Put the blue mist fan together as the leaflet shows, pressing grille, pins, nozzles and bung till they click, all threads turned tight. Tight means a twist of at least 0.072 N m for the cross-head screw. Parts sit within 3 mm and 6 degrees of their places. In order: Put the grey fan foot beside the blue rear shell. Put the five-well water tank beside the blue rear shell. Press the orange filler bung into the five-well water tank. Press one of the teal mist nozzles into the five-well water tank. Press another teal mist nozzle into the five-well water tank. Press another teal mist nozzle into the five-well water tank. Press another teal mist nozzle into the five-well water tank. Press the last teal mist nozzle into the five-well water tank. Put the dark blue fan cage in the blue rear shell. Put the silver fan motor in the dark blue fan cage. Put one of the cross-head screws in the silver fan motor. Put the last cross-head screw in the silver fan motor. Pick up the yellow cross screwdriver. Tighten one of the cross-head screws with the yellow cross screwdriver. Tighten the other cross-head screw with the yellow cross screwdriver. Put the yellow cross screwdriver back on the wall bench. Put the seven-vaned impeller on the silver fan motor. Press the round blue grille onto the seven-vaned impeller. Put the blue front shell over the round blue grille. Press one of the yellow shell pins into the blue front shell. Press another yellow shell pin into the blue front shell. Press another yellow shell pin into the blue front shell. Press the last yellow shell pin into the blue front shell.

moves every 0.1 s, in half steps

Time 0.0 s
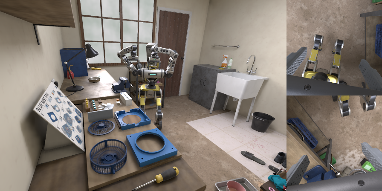C522 R477571651500600500600500503110e434539705 L535571626500600500400500497110e595531663

hold
R500496500 L500496500
R500486500e500486500 L500486500e500486500
R500474500e500472500 L500474500e500470500
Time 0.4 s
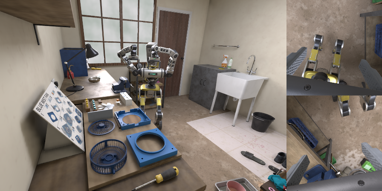C522 R477569651500600500600500503110e434538705 L535569626500600500400500497110e594531663

R500462500e500460500 L500462500e500460500
R500452500e501456499 L500452500e499458499
R500448500e503454500 L500448500e497458500
R500454500e501458499 L500454500e499458501
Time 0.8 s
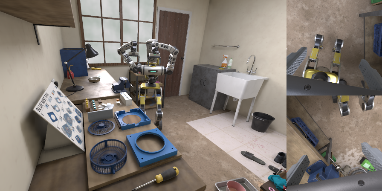C522 R477559651500600500600500503110e435529705 L535559626500600500400500497110e594522663

R500460500e500460500 L500460500e500460500
R500460500e500460500 L500460500e500460500
R500460500e500460500 L500460500e500460500
R500460500e500460500 L500460500e500460500
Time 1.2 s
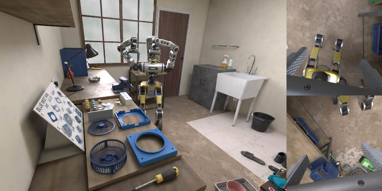C522 R477550651500600500600500503110e435520705 L535550626500600500400500497110e594513663

R500462500e500460500 L500462500e500460500
R500460500e500460500 L500460500e500460500
R500460500e500460500 L500460500e500460500
R500462500e500460500 L500460500e500460500
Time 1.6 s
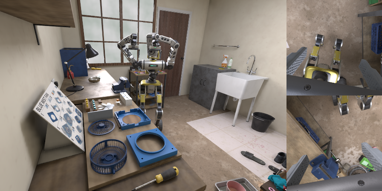C522 R477541651500600500600500503110e435511705 L535541626500600500400500497110e594504663

R500462500e500460500 L500462500e500460500
R500468500e497462500 L500468500e501460499
R500480500e494470500 L500480500e504468498
hold
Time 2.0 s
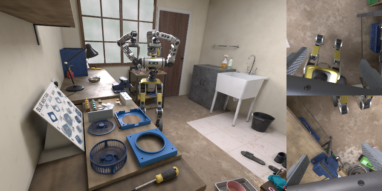C522 R477535651500600500600500503110e434503705 L535535626500600500400500497110e595496663

L500500500
hold
hold
hold
B500500501
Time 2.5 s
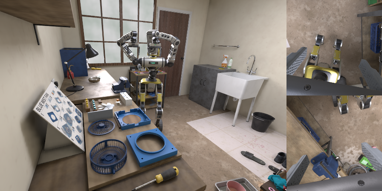C522 R477535651500600500600500503110e434503705 L535535626500600500400500497110e595495663

B502500507
B505500516
B508500527
B511500538
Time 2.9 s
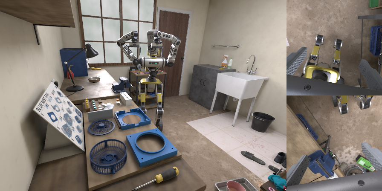C522 R480535645500600500600500509110e435503698 L540535624500600500400500491110e597495664

B513501547
R501500499 B515501555
L503500500 B517501562
B519501568
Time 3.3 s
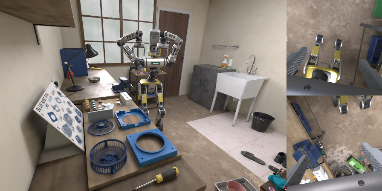C522 R494535629500600500597500526110e439503676 L556535619500600500403500474110e605495668

R501500499 B521501573
B522502577
B522502579
R501498501 B522502580
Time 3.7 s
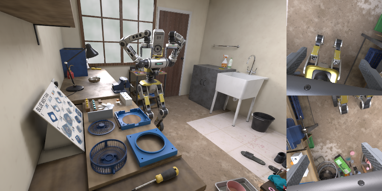C522 R513536614500600500589500545110e451503645 L576535616500600500411500455110e614495676

B522501579
B522501577
B521501573
B519502568
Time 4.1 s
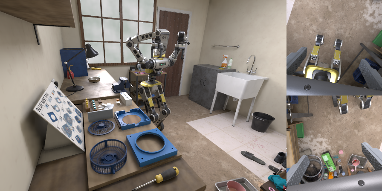C522 R540535601500600500575500567110e471503617 L600535619500600500425500433110e622495685

B517502562
B515501556
B513500548
B511500538
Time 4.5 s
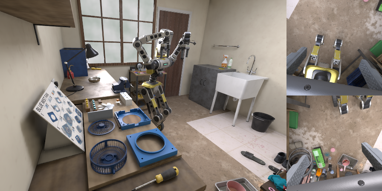C522 R559535596500600500563500578110e489503601 L615535624500600500437500422110e626495693

R497500500 B508500528
B505500518
L499500499
B502500499
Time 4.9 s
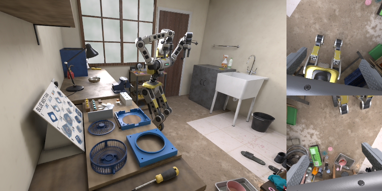C522 R564535596500600500559500581110e495503595 L619535626500600500441500420110e627495696

B504500493
L500500500 B508500487
B511500482
B515500477
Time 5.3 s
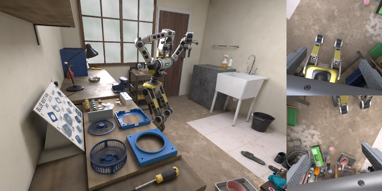C522 R563535594500600500562500578110e495503596 L619535622500600500438500422110e630495692

R499500499 B518500472
L500500497 B521499467
B523499462
L499500499 B526499457
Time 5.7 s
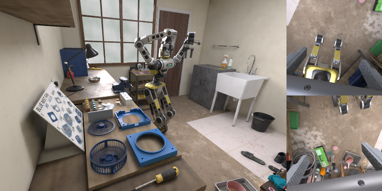C522 R561535586500600500571500571110e493503596 L620535608500600500429500429110e637496678

B530499452
R500500500 B533498447
B535498443
B537498440
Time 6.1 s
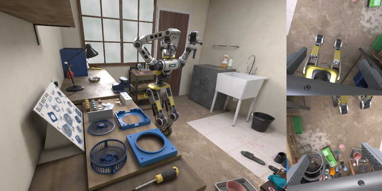C522 R556535577500600500581500558110e491503598 L618535588500600500419500442110e646495656

B539498436
B542497432
B544497429
B545497427
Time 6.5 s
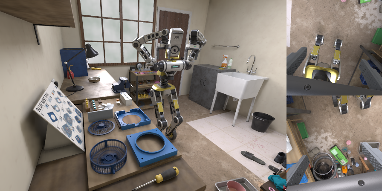C522 R548535566500600500592500540110e489503600 L611535564500600500408500460110e653495625

B547497424
B549496421
B550496419
B550496417
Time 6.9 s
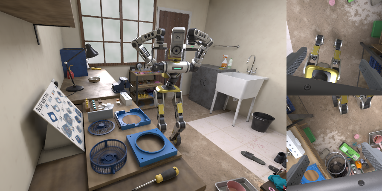C522 R537535556500600500599500517110e487503603 L597535539500600500401500483110e652496589

R499500501 B551496416
B552496415
B553496415
B553496414
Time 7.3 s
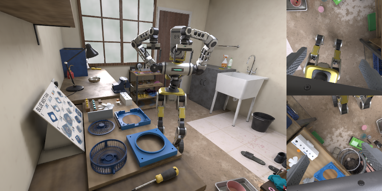C522 R522535548500600500600500491110e486503606 L576535516500600500400500509110e642496551

B553496414
B553496414
B552496415
B552496416
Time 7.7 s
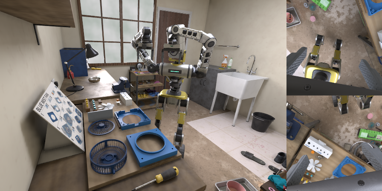C522 R505535545500600500594500466110e486503610 L550535500500600500406500534110e622496516

L499500501 B551496418
B550496419
B548496421
B547497423
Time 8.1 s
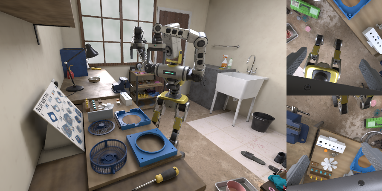C522 R490535546500600500583500444110e486503614 L522535492500600500417500556110e596496489

B545497426
B544497429
B542497432
B540498435
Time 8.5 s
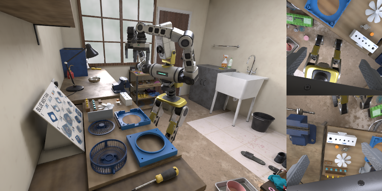C522 R476535550500600500569500428110e488503617 L496535490500600500431500573110e567496471

B537498439
B535498444
R500500500 B532498448
B530499452
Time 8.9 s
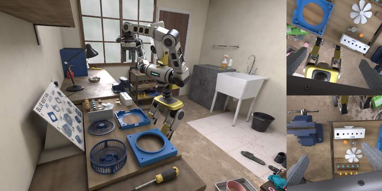C522 R466535555500600500556500417110e489503619 L476535492500600500444500583110e542496462

B527499456
B524499461
B521499466
B518500471
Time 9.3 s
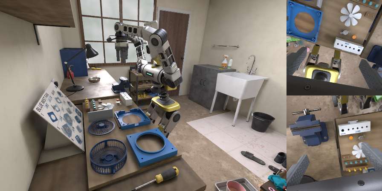C522 R460535559500600500546500411110e491503620 L463535496500600500454500589110e524496458

L501500499 B514500477
B511500482
R501500499 B508500487
B505500492
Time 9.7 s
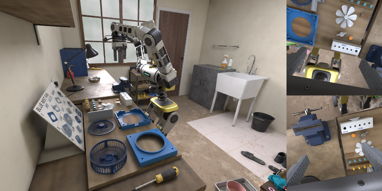C522 R458535561500600500541500409110e491503621 L457535498500600500459500591110e515496457

hold
hold
hold
hold
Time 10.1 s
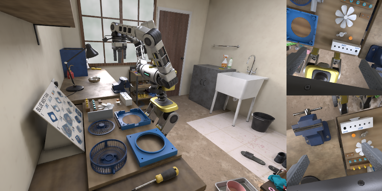C522 R458535561500600500541500409110e491503621 L457535498500600500459500591110e514496456

R498502506497502500500
R495502512497506500500
R493504520494510500500
R492506527492514501500e512520526
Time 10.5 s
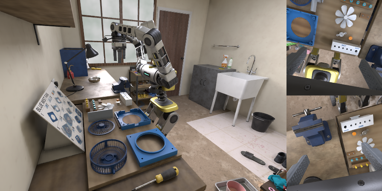C522 R457536564500600496536497407110e491505623 L457535498500600500459500591110e514496456

R489512533489516501500e515528532
R488516538487516499500e512536535
R487520539486518498500e508544539
R485526541484520497500e507550541
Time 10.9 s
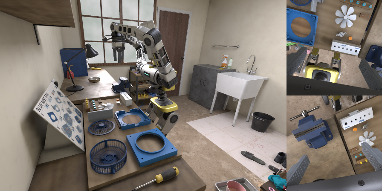C522 R454539571500599488525488404110e494513631 L457535498500600500459500591110e514496456

R487532539484520497500e504556541
R486538533484518494500e497562540
R485546526483516493500e490570539
R484552518482512490500e482576535
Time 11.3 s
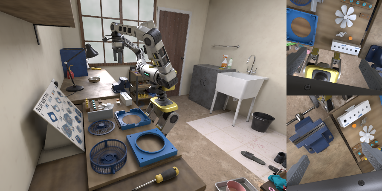C522 R451549579502596473510473404110e493527640 L457535498500600500459500591110e514495456

R486554507482510490500e478576528
R488556495485506490500e469576520
R489558482488500489500e457574513
R490558469491496489500e446568503
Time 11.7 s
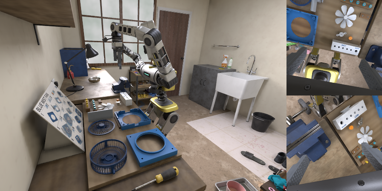C522 R448561576509592462504462408110e486544645 L457535498500600500459500591110e514496456

R493554459492494491500e439564494
R498548451497490492500e436556488
R501544445501486496500e428540479
R504540442505486497500e430532470
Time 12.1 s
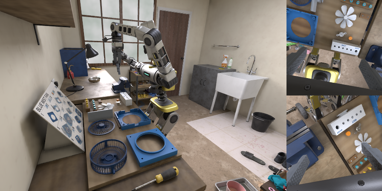C522 R448572565517591462510460409110e472556642 L457535498500600500459500591110e514496456

R509534441507484501500e430520465 Le500500500
R512530444510482504500e434508460
R514526448513482506500e438494458 Le500498497
R516526452515484508500e446486458
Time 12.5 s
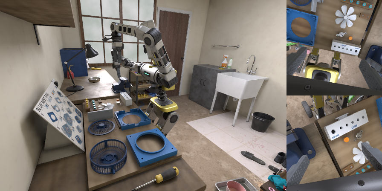C522 R451578553519594473523469408110e457558633 L457535498500600500459500591110e514495456

R515522459515486510500e452478458
R512520468516488512500e459470459
R511518475518488513500e464468460
R509516481518490513500e469468462
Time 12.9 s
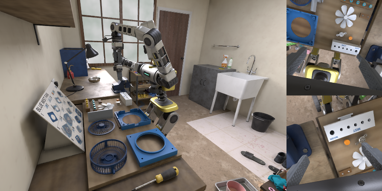C522 R453583547511598487534484407110e448552624 L457535498500600500459500591110e514496456

R506514487515492513500e478468467
R505512491513494512500e486466474
R502508494512496511500e487472475
R500506497509496508500e492480482
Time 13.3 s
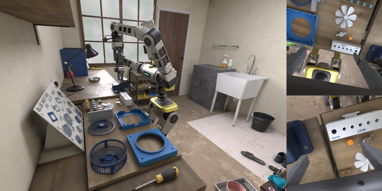C522 R454585545503600497539496408110e444545617 L457535498500600500459500591110e514496456

R501506499507496507500
R501504499504498504500
R500502500e501492496
hold
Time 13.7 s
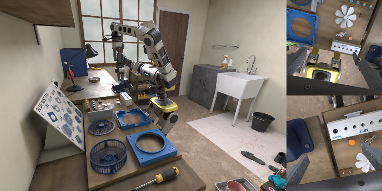C522 R454586545500600500540500408110e443543615 L457535498500600500459500591110e514496456

hold
hold
L495512490500500500496
L490528478500500500485
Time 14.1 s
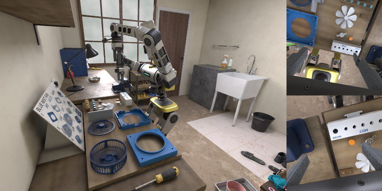C522 R454586545501600500540500408110e443542615 L457537496500600500459500591096e514496456

L484548464
R500500500501500501500 L477564453500500500489e494516465
L473572446e491520462
L472576444500502500488e488524460
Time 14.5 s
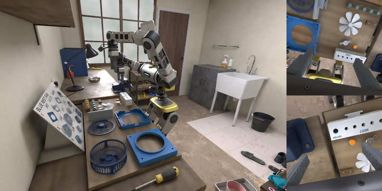C522 R454586545500600500540500408110e443542615 L452549488500600500459500591084e512499448

L472578441e486526458
L471578439500500500489e483528461
L472578441e484532464
L472578441500500500488e484534467
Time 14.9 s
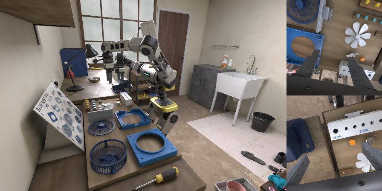C522 R454586545500600500540500408110e443542615 L446568473500600500460500591050e509506440

L472578441e481534470
L471578442499502501489
L471578442
L471576442500500500490
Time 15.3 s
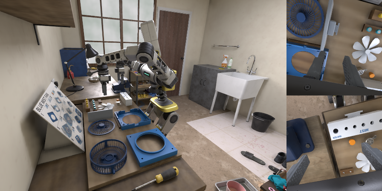C522 R454586545500600500540500408110e443542615 L440584462500600500460500592038e505514433

L474572445500500500500e480556466
L476566449499500501496e482560466
L482550463
L489532477
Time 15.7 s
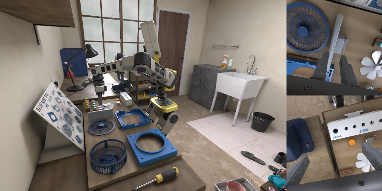C522 R454586545500600500540500408110e443542615 L435598451500600500460500592024e501525427

L494514489
L498504496
hold
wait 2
L500500500
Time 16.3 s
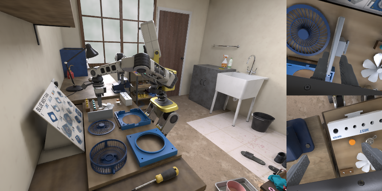C522 R454586545500600500540500408110e443542615 L435599450500600500460500592024e500526426

L500510500
L500528500
L500542500
L499542499500502500500
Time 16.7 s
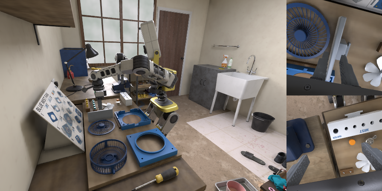C522 R454586545500600500540500408110e443542615 L435606450500600500460500592024e499529426

L500538500e492526491
L500532500e494526489
L501522499e497518492
L500510500
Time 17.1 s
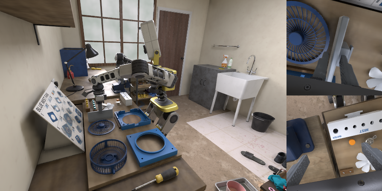C522 R454586545500600500540500408110e443542615 L435612450500600500461500592024e498534424

R500500500
hold
L500500500500500500483
hold
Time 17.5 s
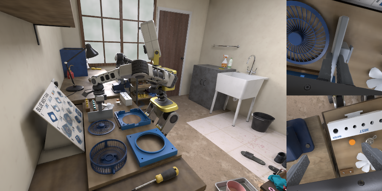C522 R454586545500600500540500408110e443542615 L435612450500600500461500592011e498534424

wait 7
L497500500
hold
hold
hold
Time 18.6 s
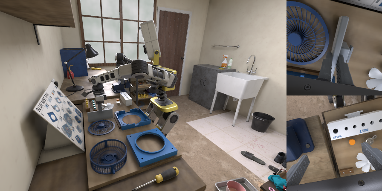C522 R454586545500600500540500408110e443542615 L434612450500600500461500592011e498534424

L500482500
L503462500
L507446498
L514442493
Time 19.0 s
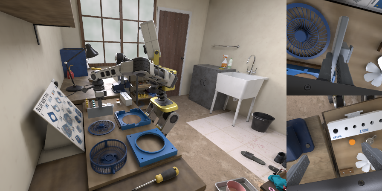C522 R454586545500600500540500408110e443542615 L435603449500600500461500592011e500531424

L535454485
L557474475
L577488467e570482458
L591494460e584486454
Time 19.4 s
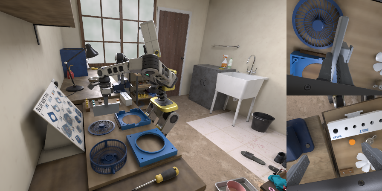C522 R454586545500600500540500408110e443542615 L446598445500600500461500592011e511526417

L598496461e592506448
L600498460e596524446
L598498459e599532451
L598496459e602546457
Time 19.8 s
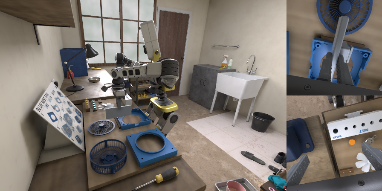C522 R454586545500600500540500408110e443542615 L468598436499600500461500592011e532530406

L598496459
L597498457
L595498459
L588500463
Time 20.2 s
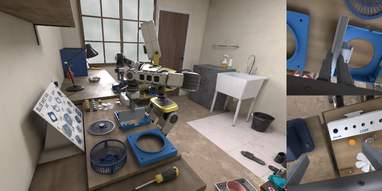C522 R454586545500600500540500408110e443542615 L491597427499600500461499592011e556542401

L565508472
L539520483
L516528491
L505532497
